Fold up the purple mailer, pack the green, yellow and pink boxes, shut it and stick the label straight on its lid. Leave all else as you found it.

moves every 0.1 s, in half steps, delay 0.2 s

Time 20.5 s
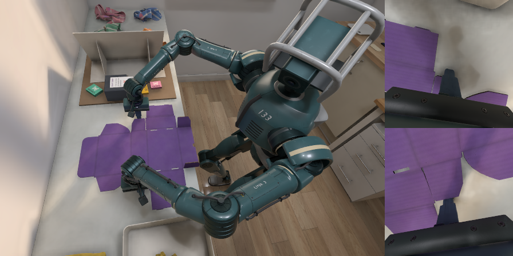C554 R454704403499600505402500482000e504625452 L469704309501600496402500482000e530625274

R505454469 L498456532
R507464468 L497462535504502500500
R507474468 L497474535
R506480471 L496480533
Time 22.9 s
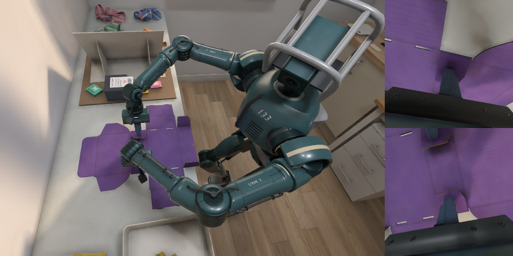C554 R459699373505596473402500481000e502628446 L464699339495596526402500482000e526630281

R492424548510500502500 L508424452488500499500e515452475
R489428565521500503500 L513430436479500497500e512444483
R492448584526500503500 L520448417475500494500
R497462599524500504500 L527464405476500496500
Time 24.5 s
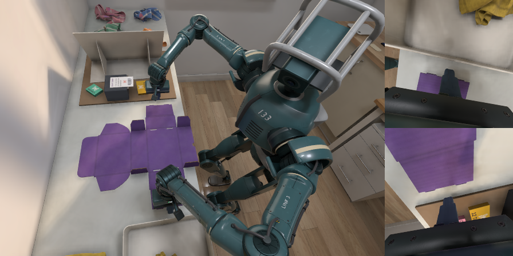C554 R474696431496598522402500482000e520619477 L499696290504598479402500482000e548615254

R500500500
hold
R500504500 L498504501
R503522501 L498522505
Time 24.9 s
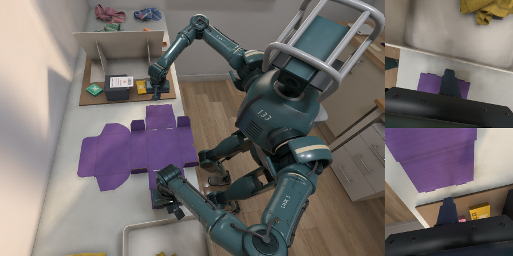C554 R475696431496597522402500482000e520619477 L499696290504597478402500482000e548615255

R503540501500502500500e493508495 L500540509500502500500
R502540499 L500540509
R502528495 L499528507
R503514488 L498514514
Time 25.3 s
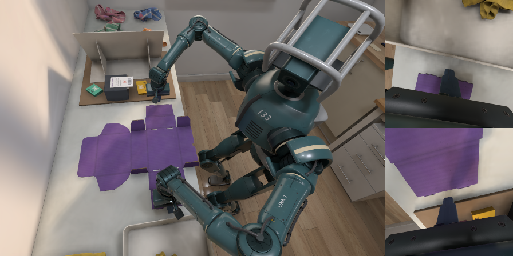C554 R475701432496597522402500482000e519620476 L499702292504597478402500482000e546617255

R503504483 L497506521
R502502477 L497506526
R504502476 L495506527
R502492477 L497496526
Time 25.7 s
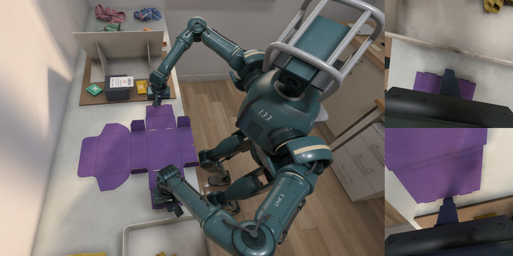C554 R476703429496597522402500483000e517621474 L499703294504597477402500482000e544619257

R502482477 L497486526
R503468474498498501500 L495472527503502501500
R505466473498498501500 L495466527503502501500
R503488483493498499500 L496486520510502502500e503488501
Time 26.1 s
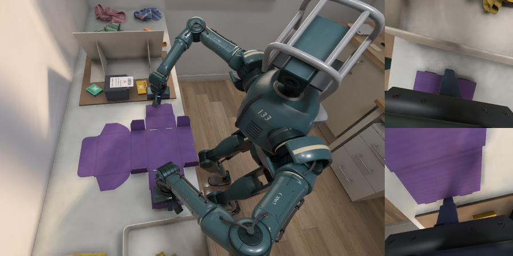C554 R475701429496597526401500483000e516620473 L499702294505596474402501481000e543618258

R502512495483498497500 L497510508518502505500
R499522503476498496500 L500520500524502504500
R499522507473498495500 L500520496527500505500
R500522504473500495500 L501520497527500505500
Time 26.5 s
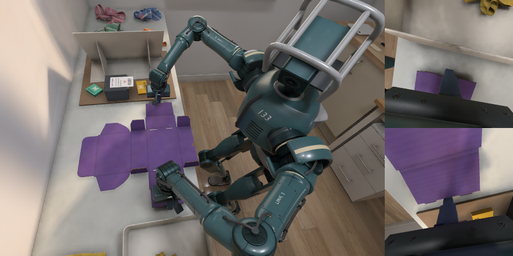C554 R476700429496597522402500483000e517619474 L498700294504597478402500482000e544616258

R502520499479500497500 L501520502521500503500
R501512488481500498500 L499512512519500502500
R502500481486500498500 L494502521517500503500
R502484477483500497500 L494486525517500503500
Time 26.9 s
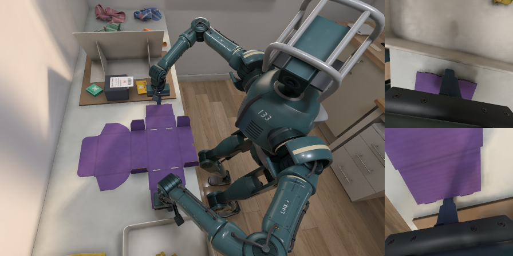C554 R476704429499600506402500482000e522623480 L499704294501600494402500482000e550621252

R504466471481498498500 L494468529518502505500
R505456464477498498500e514488511 L495456536522502505500
R509458458473498495500 L494458543529502504500
R510468451471498494500 L494468552531502505500
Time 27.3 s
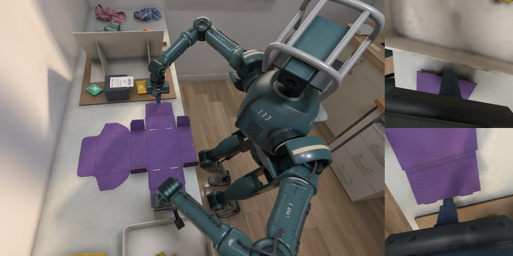C554 R475699429500600497401499483000e525624482 L498700295500600503402500482000e553621249

R507474454473498495500 L493474546527500505500
R508478456476500496500 L494476543522500505500
R507482459480500496500 L493482541519500502500e498498501
R508496461485500496500 L495494540516500501500e495502503
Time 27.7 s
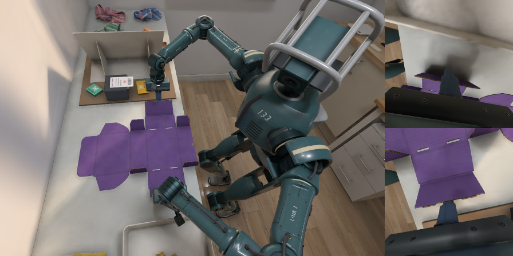C554 R477693421503598481402500482000e527623484 L497693302496598519402500482000e557622247

R505508464486500498500 L493508537514500502500e491508504
R504536476 L496538524510500502500e487520506
R501554488 L497554512503500501500e487518506
R500530491509500500500 L500530509492500497500e478504515
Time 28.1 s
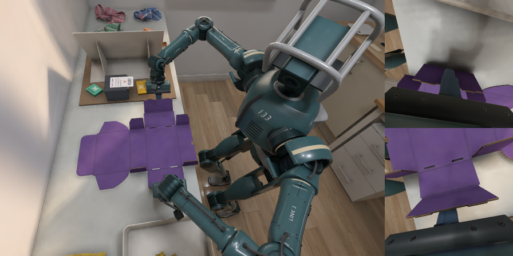C554 R478692413505595469402500482000e526624484 L495693311494595531402500482000e556622247

R502490486519500502500 L502508513479500494500
R501456479525500506500 L494462521474500497500
R507446472527500505500 L498446528471500496500
R507448459527500505500 L494446538473500495500
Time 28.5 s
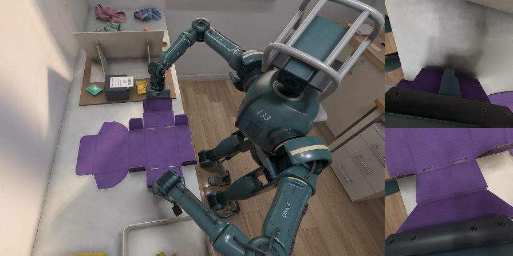C554 R479695410504597477402500482000e523624481 L495696313496597523402500482000e551623250

R507452450524500504500e462452441 L491452546476500496500
R509460440520500504500 L490460558480500496500
R511466439514500502500 L489466561486500498500e457466567
R507458454509500500500 L493458546491502500500e476466547
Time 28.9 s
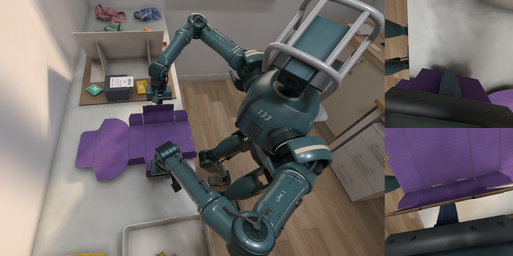C554 R480685402501600495402500482000e516615471 L494685322499600505402500482000e542614261

R504442476 L495442522e496468524
R502426495 L499428503500500500500e511470504
R499424507 L501424493e517470494
R498452510 L501450493e513480494
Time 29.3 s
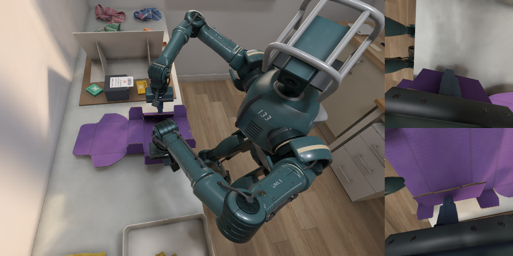C554 R482675394500600500402500482000e512608461 L492675330500600500402500483000e536607271

R500484504
hold
hold
L502500499
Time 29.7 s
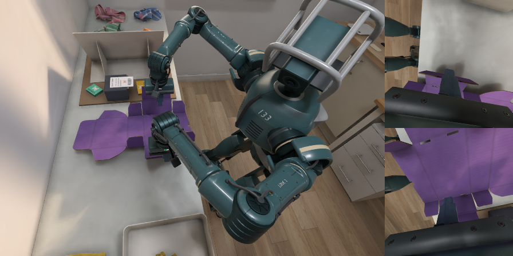C554 R482666395500600500402500482000e514604463 L492667329500600500402500482000e538603270

hold
R498502501501506502540
R490506512503534505540
R482510522507564510540
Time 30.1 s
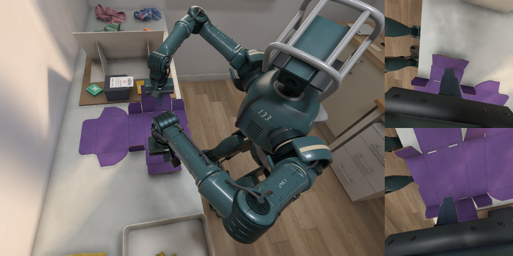C554 R482666395500600500402500483000e514604462 L492667329500600500402500482000e538603270

R476512527509582514540
R477512527509584514533e503484492
R478512528509584514500
R478510528509584514500
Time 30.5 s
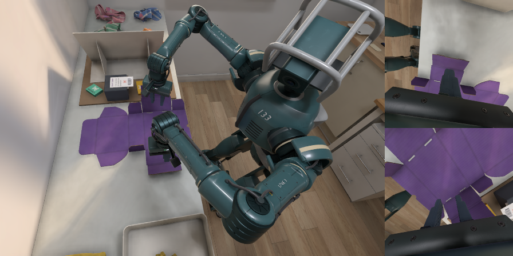C554 R478668399494600507405492529035e514603463 L492667329500600500402500482000e539603270

R479512530509584514500
R480512527510584511500
R480512527510584511500e492490479
R483518528508578512500e492494479
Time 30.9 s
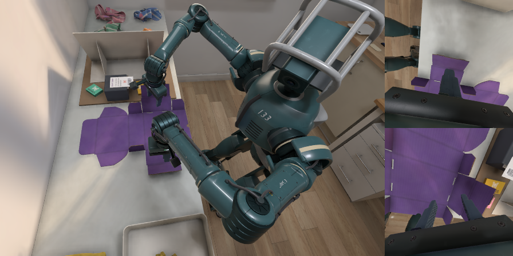C554 R473671405492598517439481577055e514601460 L492667329500600500402500482000e539603270

R487554524506550508500
R493592521502518504500e482546504
R496604520498502501500e482566518
R497590521496500500500e490556520 L500502496
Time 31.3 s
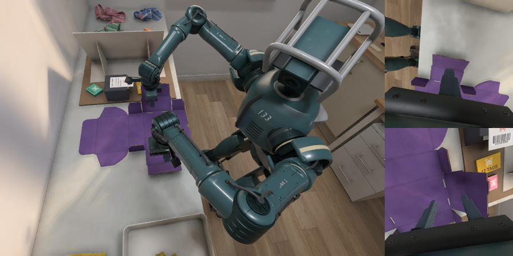C554 R470679411495597526481474595055e512602457 L492667329500600500402500482000e539603270

R497570521491500500500 L503508479503500501500
R496554520486500498500 L507516459504500500500
R499544512483498497500 L510520448504500500500
R499536503486498498500 L510520448505500502500
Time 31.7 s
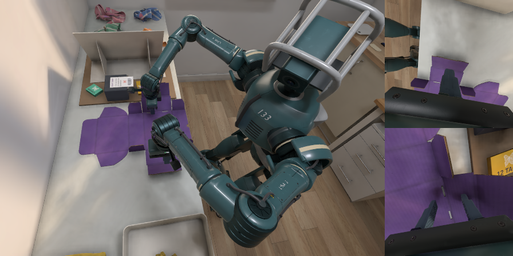C554 R469697415496598521481479596055e510613460 L493668326500600501402500482000e539603268

R503522492493500499500 L509520449505500502500
R506508479 L508520447504500500500e534514461
R513508458500502500500 L508522447506500499500e535514463
R520508439 L508522452
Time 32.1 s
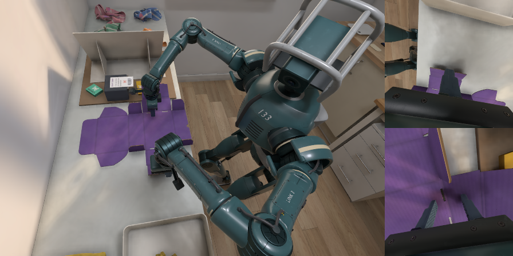C554 R469702415497599513480487597054e511617464 L495672315499600505402500482000e546608259

R525508428 L510528451504500500500
R526508425502502499500 L507532454505500502500
R525508432 L505538460505500502500
R522508440 L505544469504500500500
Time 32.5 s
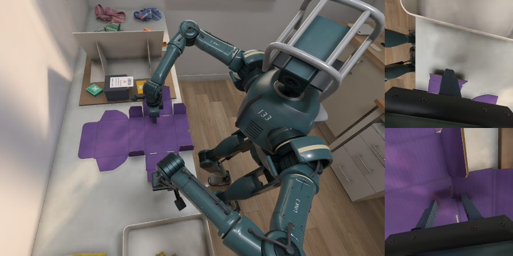C554 R473702403497599513481487597054e508617458 L497677304499600509402500482000e553612251

R516508459 L504548476506500499500
R510508475499502498500 L502548481505500502500
R507508488 L501532488503500501500
R504508494502500499500
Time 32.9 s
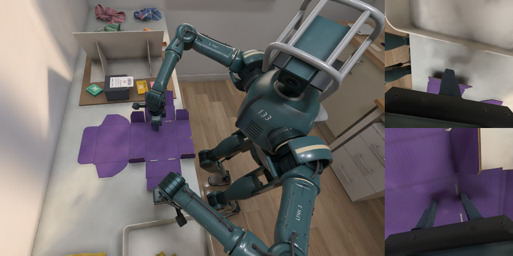C554 R476702393497599513482487598054e504617450 L499687298498599513402501483000e558618247

L498500501
hold
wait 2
R502508499 L460520517500504500500e459500526
R502510499e499498494 L425538534500508500500e426504549
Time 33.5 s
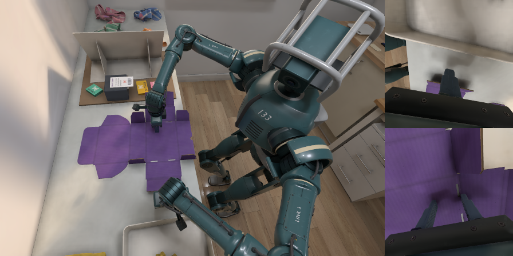C554 R477702392497599512483487598054e504617449 L499690297498599513402500483000e559620246

Re499496494 L438538541e435512545
R501510502 L475526535e466514526
L492510535503500501500e481504516
L494496538505500502500
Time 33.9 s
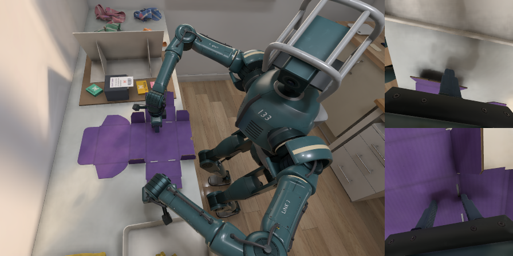C554 R477702391498599512483488598054e504617448 L489694301499599513401500486000e548621253

L494482538512500501500
L496478542516502501500
L496480538516500501500
L496484538516500501500
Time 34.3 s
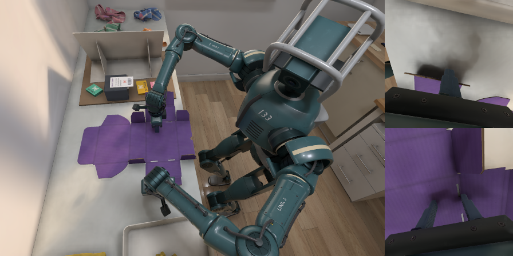C554 R477702392497599512483488598054e504617448 L487694310498598518401500486000e545621255

L496494538516500501500
L494508534514500502500
L495536522
L497554512e490520507
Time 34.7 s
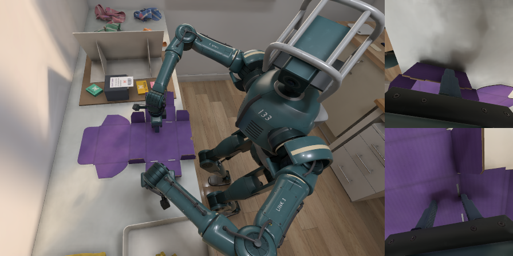C554 R477702392498599512483488598054e504617449 L486691318496596529401500486000e545623255

L498528510491500500500e484496517
L497488512481500498500e476470529
L497458521474500497500
L496448529474500497500
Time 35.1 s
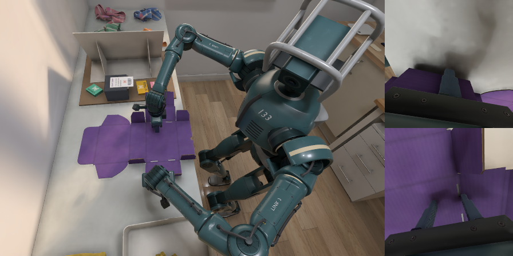C554 R477702392498599512483488598054e504616448 L486699321496595530401500486000e542625257

L495446540474500497500
L492452548474500497500
L493460559479500497500
L493466563486500498500
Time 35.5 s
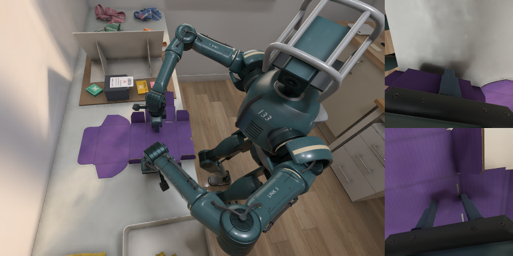C554 R477702392498599512483488598054e504617449 L485689326498599512401500486000e536616267

L494458547491500500500e482472551
L495444522e499466525
L497428504e511464504
L498428492e515468495
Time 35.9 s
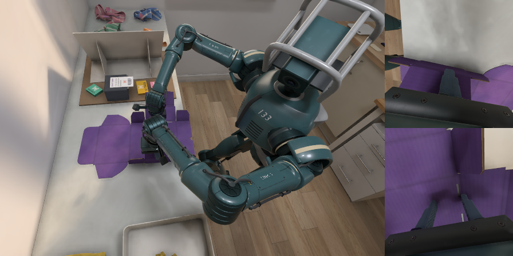C554 R477702392498599512483488598054e504617449 L483680338500600500401500486000e529610281

L500454491
hold
L499500498
L497500499
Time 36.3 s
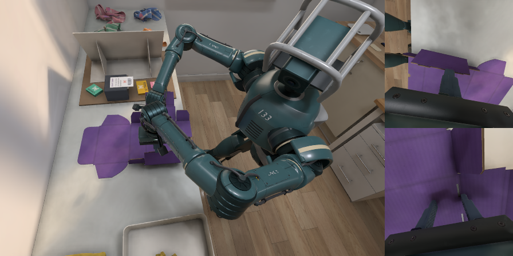C554 R477702392497599512483488598054e504617449 L483667338500600500401500486000e532604281

R501510502502500499540 L504502503500500500540
R503510501502500499540 L528514517499500507540
R505508502502500499540 L556524533497500517540
R509510500503500501537 L572530538497500521540
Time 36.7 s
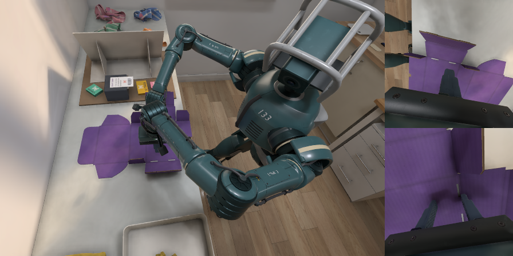C554 R477702392498599512483488598055e504617449 L484667338500600500401500486001e532604281

R509512500 L575530539498500523500e510474506
R509512500 L575530539497500521500e505470520
R509512500 L575530539497500521500e498474532
R509512500 L570538539499500521500e492480544
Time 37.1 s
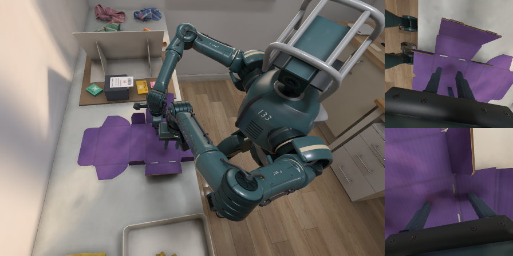C554 R478702392497599511483488598091e504616450 L497672346485599498402485487037e534600280

R509512500 L564544536499498521500
R510510502 L554558529496498520500
L543570524497500521500
R505510502505498497500 L534580519499500521500
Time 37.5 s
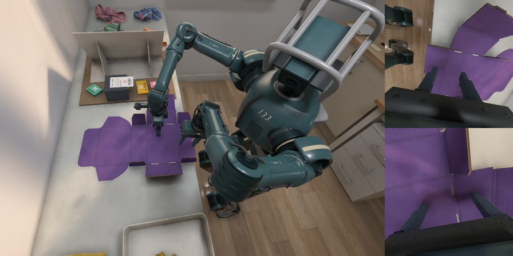C554 R478702392497599511484489598100e504616450 L512680355469595496406469487050e532595289

L525578515498500519500
L513550509499500512500
hold
hold
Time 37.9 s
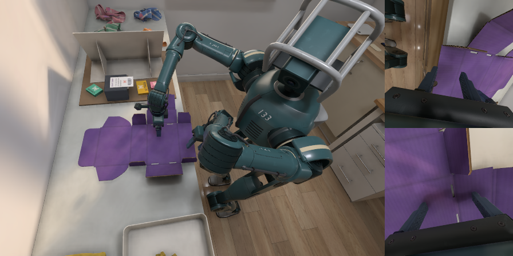C554 R479702392497599511484488598100e504616450 L520696359455589493412455488050e526602306

hold
L493526508
L485546516500502500500
L477532513
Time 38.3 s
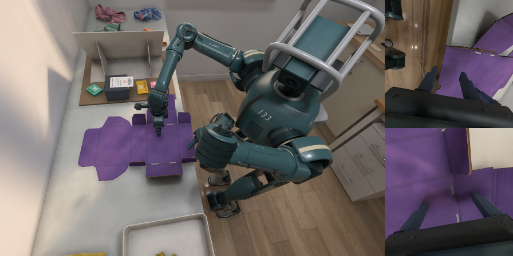C554 R479702392497599511484488598100e504616450 L520698360454588493412453488050e525603308

L475504503
L481488498
L488478499
L488472499501500497500
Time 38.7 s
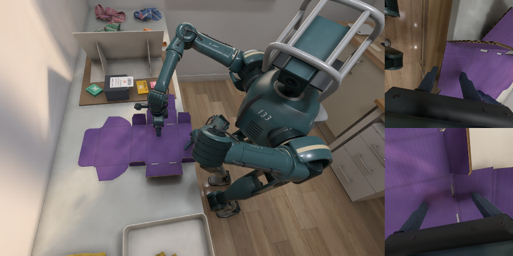C554 R479702392497599511484488598100e504616450 L516704362453588494412453489050e523608310

L486468498503500496500e512472479
L481468498506500490500
L476470501509500482500
R506512504 L471474501513500476500
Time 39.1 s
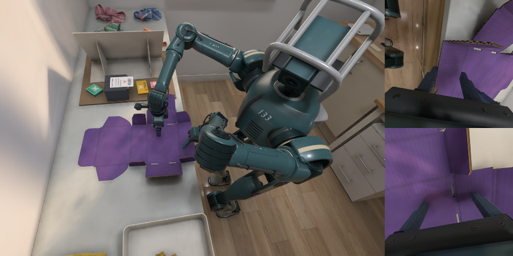C554 R479702392497599511484488598100e504616450 L515699361456590494411456489051e525604307

L470478501514502473500
L465484501514502469500
L463488502515502466500
L462492500515502466500
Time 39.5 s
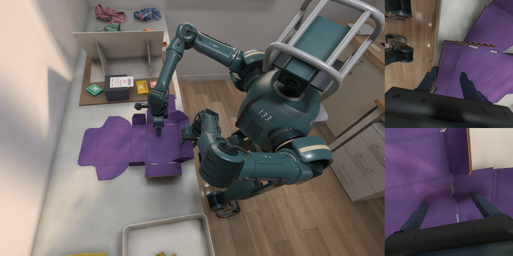C554 R479702392496599511484488598100e504616450 L511693361472596502405472487051e527603295

L464496500513502472500
L462506500507502483500
L463516502504500494500
L476516501
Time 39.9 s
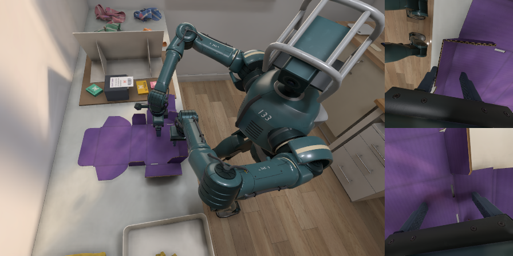C554 R479702392496599511484488598100e504616450 L505691361496599512401498488051e527610287

hold
hold
hold
L503502496499500503460e503490501
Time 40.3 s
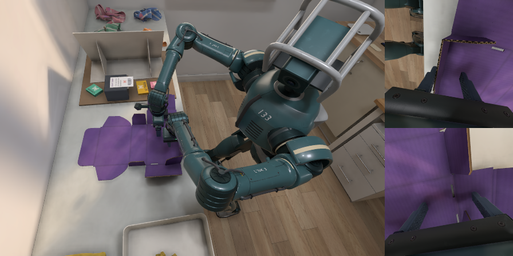C554 R479702392497599511484489598100e504616450 L500693361499599514401501488051e526614287

L509504496498500501460
L512504492500502500460
L512504492500502500464
L512504492
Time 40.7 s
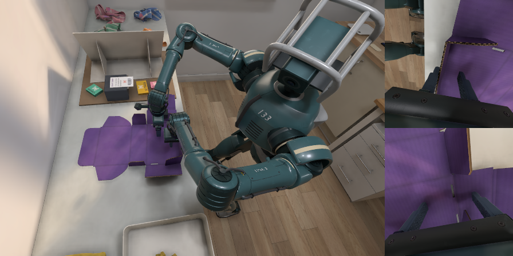C554 R479702392497599511484489598100e504616450 L501694361498599514401500488036e526613287

L510504493
hold
hold
hold
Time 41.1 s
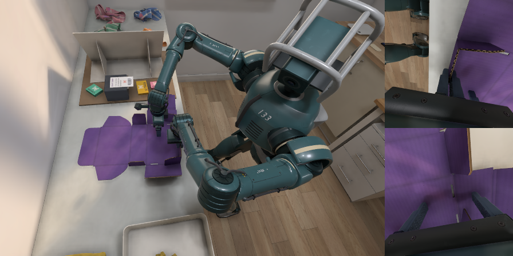C554 R479702392497599511484489598100e504616450 L504694360498599514401500489005e527613286

R505466493505498497460
R505426482505498496460
R490406474502500486460 L505502497
R480418476501502470460 L513504496
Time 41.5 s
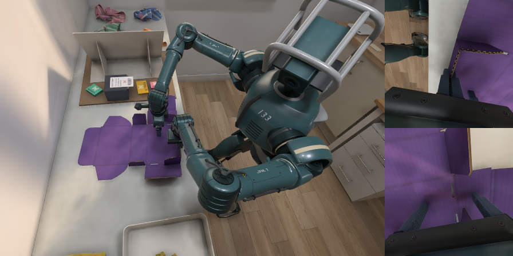C554 R480700391498599512484488598097e505615450 L504694360498599514401499489002e527612285

R473440477500502462461 L529504495
R473462480497502461500 L544502494500496496500
R471480492497502461500 L560502495500494496500e506484495
R473492509497502461500 L566504495
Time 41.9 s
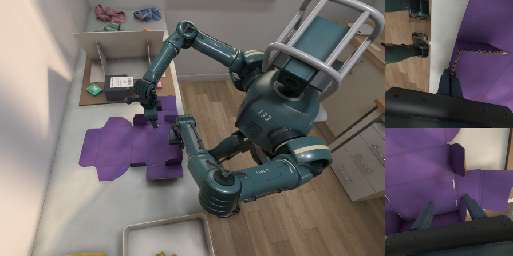C554 R476683386515598512483490598061e504612443 L506694359497599514401499489002e527612284

R486510527495504462500 L565504493498496496500
R497528539496504464500 L557502494500496496500
R501550530499502471500 L542502495500496496500
R501568511502500481500 L526502499
